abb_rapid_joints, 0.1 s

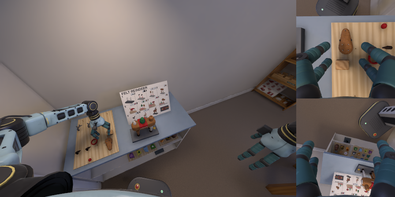R joints 121 108 -115 136 -92 100 75, 302 -380 377, 0 1 -100, -71 71 1, 112, tips 19 -66 131, 19 66 131, -19 66 131, -19 -66 131. L joints 50 64 -82 81 96 -76 -49, 366 356 138, -34 -24 -91, -49 87 -4, 56, tips 19 36 131, 19 -36 131, -19 -36 131, -19 36 131. Torso joints 859. Base. Camera 131 11 798, 67 10 -73, 14 -99 0
T_ROB_R: MoveAbsJ [121.0,107.7,-114.6,135.6,-92.3,99.8,74.7], vmax, fine, tool0;
T_ROB_R: g_MoveTo 111.7;
T_ROB_R: Set_thumb [18.6,-65.9,131.1];
T_ROB_R: Set_index [18.6,65.8,131.2];
T_ROB_R: Set_middle [-18.6,65.8,131.2];
T_ROB_R: Set_ring [-18.6,-65.7,131.2];
T_ROB_L: MoveAbsJ [50.3,63.9,-81.9,81.1,96.4,-75.7,-49.0], vmax, fine, tool0;
T_ROB_L: g_MoveTo 55.7;
T_ROB_L: Set_thumb [18.6,36.0,130.8];
T_ROB_L: Set_index [18.6,-35.9,130.9];
T_ROB_L: Set_middle [-18.6,-36.0,130.8];
T_ROB_L: Set_ring [-18.6,35.9,131.1];
Set_torso [858.6];
Set_base [0.0,0.0,0.0];

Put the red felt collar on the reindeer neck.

T_ROB_R: MoveAbsJ [121.0,107.7,-114.7,135.6,-92.4,99.7,74.7], vmax, fine, tool0;
T_ROB_R: Set_thumb [18.6,-65.8,131.2];
T_ROB_R: Set_index [18.6,65.7,131.2];
T_ROB_R: Set_middle [-18.6,65.7,131.2];
T_ROB_L: MoveAbsJ [47.8,66.5,-85.8,79.9,88.9,-69.7,-67.1], vmax, fine, tool0;
T_ROB_L: g_MoveTo 56.1;
T_ROB_L: Set_thumb [18.6,36.1,130.8];
T_ROB_L: Set_index [18.6,-35.6,130.9];
T_ROB_L: Set_middle [-18.6,-36.3,130.8];
T_ROB_L: Set_ring [-18.6,36.2,131.1];
